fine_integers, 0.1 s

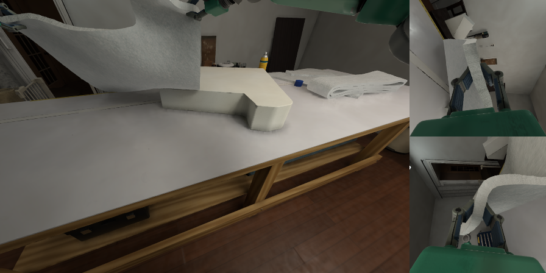R 741 46 427, 64 74 -21, -27 -4 -96, 8. L 744 637 395, 96 12 -26, 26 3 97, 10. Base. Camera 131 2 375, 79 -1 -62, -1 -100 0
74094,4604,42686,-16210,7830,-3839,811,74420,63708,39513,13316,14996,11551,990,0,0,0

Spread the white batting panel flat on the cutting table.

74037,4562,42711,-16228,7836,-3828,0,74399,63647,39579,13300,15035,11534,0,-2834,5400,152
